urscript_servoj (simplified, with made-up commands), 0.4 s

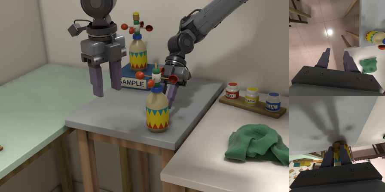R joints 1 14 -7 55 -63 -23 -37, 317 -144 54, 2 66 -75, -100 2 0, 23. L joints 64 35 -107 107 -64 -30 -42, 328 154 223, 0 0 -100, -34 -94 0, 44. Torso joints 757. Base. Camera -145 859 571, 43 -81 -40, -89 -45 -4
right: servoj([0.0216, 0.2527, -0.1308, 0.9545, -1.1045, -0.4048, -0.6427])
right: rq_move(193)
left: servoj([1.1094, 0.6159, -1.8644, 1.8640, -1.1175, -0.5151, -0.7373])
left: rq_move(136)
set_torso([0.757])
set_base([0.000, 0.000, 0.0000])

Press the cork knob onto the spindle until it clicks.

right: servoj([-0.1907, 0.3139, 0.0268, 1.4760, -1.2506, -0.4822, -0.2483])
right: rq_move(255)
